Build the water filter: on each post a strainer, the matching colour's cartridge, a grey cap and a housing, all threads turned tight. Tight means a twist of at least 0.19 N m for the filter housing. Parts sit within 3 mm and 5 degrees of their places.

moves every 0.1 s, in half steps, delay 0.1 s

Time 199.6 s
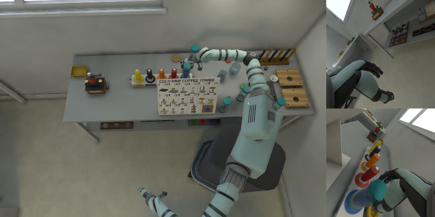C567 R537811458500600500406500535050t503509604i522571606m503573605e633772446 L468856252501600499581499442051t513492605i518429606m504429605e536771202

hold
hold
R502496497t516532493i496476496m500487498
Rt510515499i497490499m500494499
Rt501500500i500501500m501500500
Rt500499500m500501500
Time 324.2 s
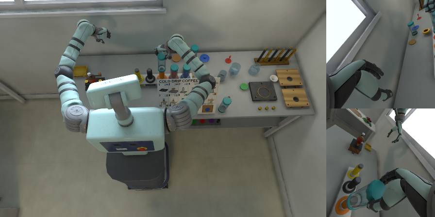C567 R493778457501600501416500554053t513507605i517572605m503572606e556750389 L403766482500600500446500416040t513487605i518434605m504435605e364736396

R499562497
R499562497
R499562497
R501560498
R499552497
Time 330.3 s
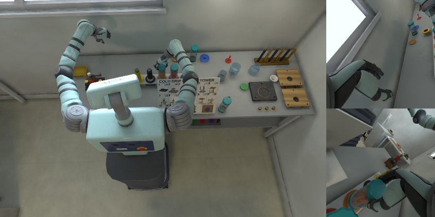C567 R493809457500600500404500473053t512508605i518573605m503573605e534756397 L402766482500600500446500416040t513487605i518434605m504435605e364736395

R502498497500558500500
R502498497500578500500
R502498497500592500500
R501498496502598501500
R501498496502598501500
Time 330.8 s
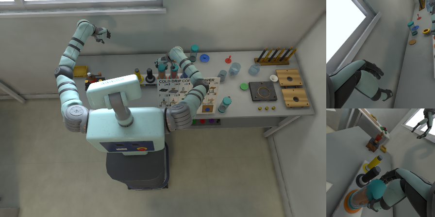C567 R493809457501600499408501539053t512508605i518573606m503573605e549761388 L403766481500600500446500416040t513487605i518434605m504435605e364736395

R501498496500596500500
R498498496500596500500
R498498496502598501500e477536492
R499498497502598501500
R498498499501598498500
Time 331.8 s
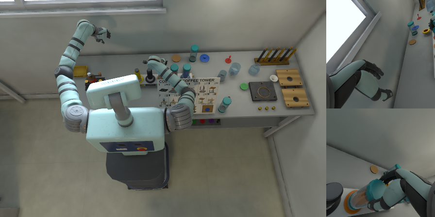C567 R492809457499600500564501577053t512508605i518573606m503573605e532776384 L403766481500600500446500416040t513487605i518434605m504435605e364736396

R498498499498576499500t501502500i500499500m500499500
R499498497499554497500t501500500i500501500m500501500e433488511
R498498496499526497500t501499500i500502500m500502500
Rt501498500i500502500m500502500
R502498497500502500500t501497500i500502500m500502500
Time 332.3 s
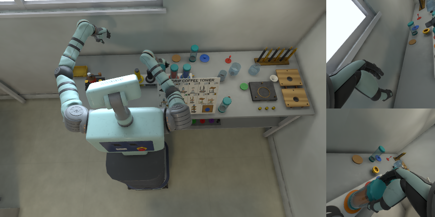C567 R492810457500600500593500536057t512506605i518575606m503575605e510777386 L402766482500600500446500416040t513487605i518434605m504435605e364736396

Rt500496500i500504500m500503500
R502496497500490500500t500496500i500503500
R499496497500468500500i500501500
R502496497502444501500t501498500
R505496496502422501500
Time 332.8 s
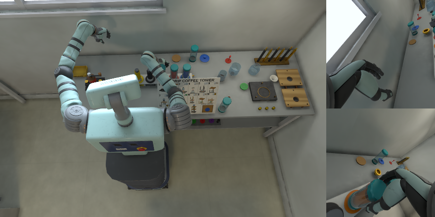C567 R491810457500600500589500546064t512502605i518579606m503578605e514778386 L402766481500600500446500416040t513487605i518434605m504435605e364736396

R503498495500408500500i499500500e617474500
R503498495497402501500t500499500
R505498496497402501500
R502498497499402502500
R502496497499402502500
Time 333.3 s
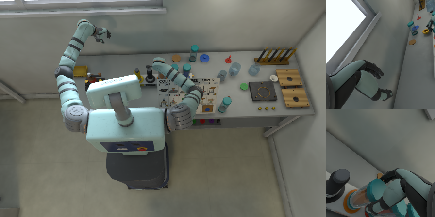C567 R492810457501600499515500599066t513500605i517579606m503579605e542772384 L403766481500600500446500416040t513487605i518434605m504435605e364736396

R502494497501402503500
R503494499501402503500
R503496499499402502500
R504494501499402502500
R503494502499404502500
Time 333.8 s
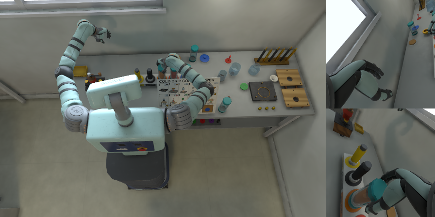C567 R493810456502600499429502570066t512500605i517579606m503579605e556761384 L403766481500600500446500416040t513487605i518434605m504435605e364736396

R501494503501404503500
R500494500501402503500
R498494499499408502500t500503500i500497500m501496500
R497496498500424500500t500508500i500491500m501495500
R498496499500446500500t500509500i500491500m500495500
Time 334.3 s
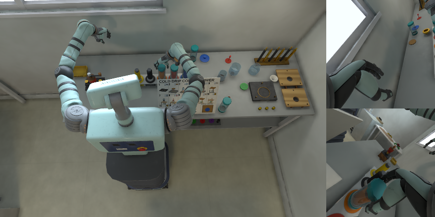C567 R493810457500600500401500489063t513501605i517577606m503577605e543757394 L403766482500600500446500416040t513487605i518434605m504435605e364736396

R499494497500474500500t500503500i500502500m500495500
Rt500499500m500495500
R503496495501500498500t500501500i500498500m500500499
Rt500508500i500493500m500499500
R502496497500510500500t501514499i500489499m500496499
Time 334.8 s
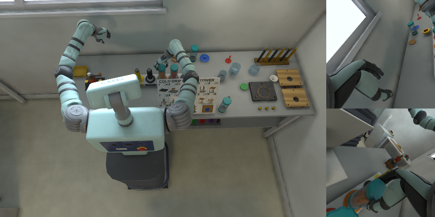C567 R493810457500600500404500471056t513506605i517575606m503574605e535755398 L403766481500600500446500416040t513487605i518434605m504435605e364736395

R502496497500532500500t501514499i500490500m500494500
R501498496500556500500i500489499m500493499
R501498496500580500500t501514499
R501498496500594500500
R501498496500596500500i499490500
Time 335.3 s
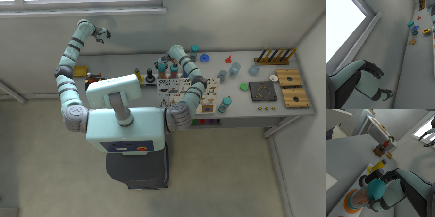C567 R493810457501600500401501512053t512508605i518573605m503573605e547758391 L402766482500600500446500416040t513487605i518434605m504435605e364736395

R501498496502598501500e541502470
R499498494502598501500
R499498494502598501500
R498498496502598501500
R498498496500598500500
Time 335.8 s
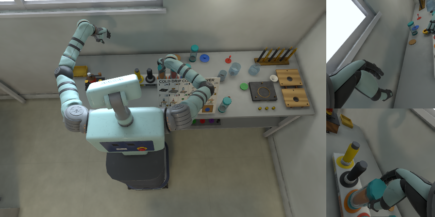C567 R493810457500600499458501591053t512508605i518574605m503573605e556760384 L403766482500600500446500416040t513487605i518434605m504435605e364736395

R498498499500598500500t503514499
R498498499503598499500
R498496499501598498500
R498496499500598500500
R497498501501598498500
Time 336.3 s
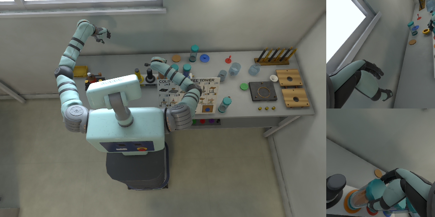C567 R492810457499600499548501588053t513507605i518573605m503573605e540770386 L403766481500600500446500416040t513487605i518434605m504435605e364736395

R497498501501592498500t501509500i500494500m501497500
R497496498501578498500t501502500i500499500m501500500
R498496496499554497500t501500500i500502500m500501500
R498498496499526497500t501499500i500502500m500502500
Rt501498500i500502500m500502500
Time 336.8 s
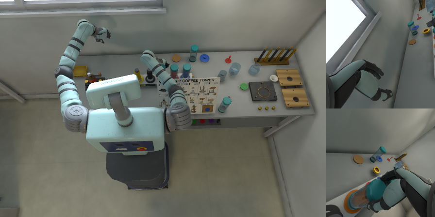C567 R492810457500600500593501537056t512506605i518575605m503574605e515775387 L402766482500600500446500416040t513487605i518434605m504435605e364736396

Rt501498500i500502500m500502500
Rt501496500i500504500m500504500
Ri500503500m500503500
Ri500501500
R501496498499480502500t500498500
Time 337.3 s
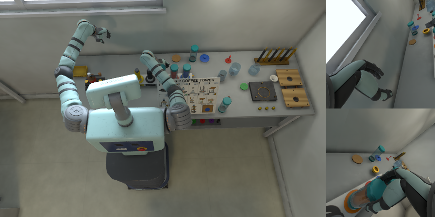C567 R492810457500600500593500536064t513502605i518579605m503578605e513775387 L402766481500600500446500416040t513487605i518434605m504435605e364736395

R503496499499454504500e563496503
R504496498499432504500
R505496496498414503500
R505496496496404502500e606468498
R503498495499400502500
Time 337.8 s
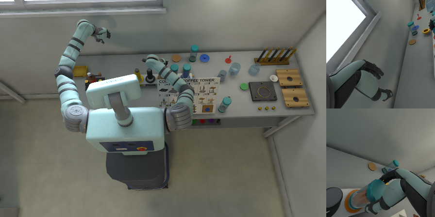C567 R492810457499600498558502581065t513500605i518578605m503579605e530774387 L402766481500600500446500416040t513487605i518434605m504435605e364736395

R502496497499400502500
R501494496499402502500
R502496497499402502500
R503496499499402502500
R503494499501402503500
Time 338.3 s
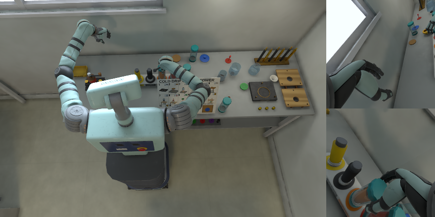C567 R492811456502600496468504595065t513500605i518578605m503579605e552764384 L403766481500600500446500416040t513487605i518434605m504435605e364736396

R503494499501402503500
R503496502501402503500
R502494501499402502500
R500494500501402503500
R498496499501404506500i500499500m500498500
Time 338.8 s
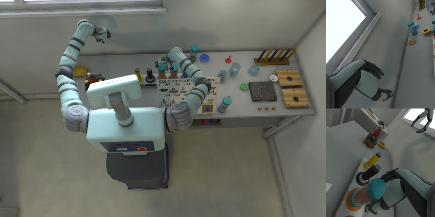C567 R493810457504600499405504529066t513500605i518578605m503579605e551758389 L403766481500600500446500416040t513487605i518434605m504435605e364736396

R498496499499416504500t500505500i500495500m500495500
R499494497501432503500t500509500
R499494497501460503500i500495500m500495500
R499496497500486500500t499503499i500501500m501500500
Rt499500500i500498500m500499500
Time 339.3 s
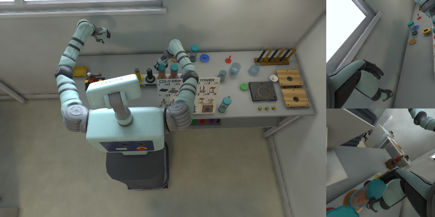C567 R493810457499600500405499470055t513507605i518575605m503574605e535755398 L402766482500600500446500416040t513487605i518434605m504435605e364736396

Rt499506500i500494500m500498500
R501496496500502500500t500512500i500490500m500495500
R502496497500520500500t501514499i500490500m501494500
R502496497500546500500t501515499i500489500m501493500
R502498497500570500500
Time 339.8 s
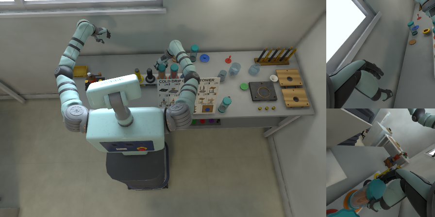C567 R493810457500600500402500480053t513508605i518574605m503573605e536755397 L402766482500600500446500416040t513487605i518434605m504435605e364736395

R502498494500588500500m500494499
R502498494500596500500
R501498496500598500500
R501498496502598501500
R499498494502598501500e512512482
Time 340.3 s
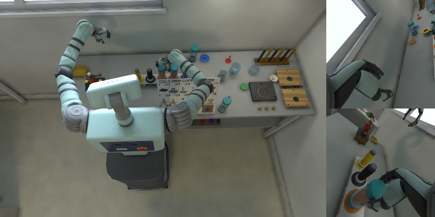C567 R493810457501600499421501561053t512508605i519574605m503574605e554758387 L403766481500600500446500416040t513487605i518434605m504435605e364736395

R498498496500598500500t503514498
R498498496500598500500
R498498496502600501500
R497498498501600498500
R497498498501600498500
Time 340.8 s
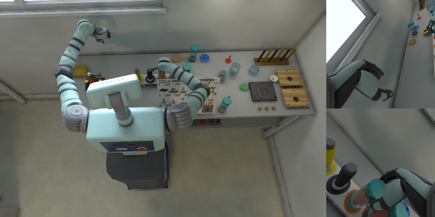C567 R492810457499600499503501600053t513508604i519574605m503573605e551765384 L403766482500600500446500416040t513487605i518434605m504435605e364736395

R498496499501598498500
R497496501501598498500
R497496501499598497500t502513499i499491499m500495499
R498496499498586499500t501506500i499497500m500498500
R497498498501568498500t501500500i500501500m500501500e417498510
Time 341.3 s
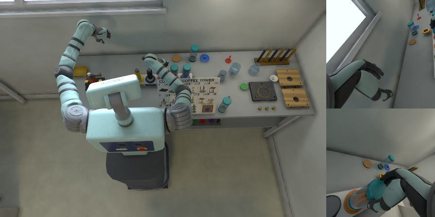C567 R492810457499600500582501558053t513507604i518573605m503572605e525775387 L403766481500600500446500416040t513487605i518434605m504435605e364736395

R498496496501540498500t501499500i500502500m500502500
Rt501499500i501502500m500502500
Rt501498500i500502500m500502500
Rt500495500i500504500m500504500
Rt500494500i499505500m500504500
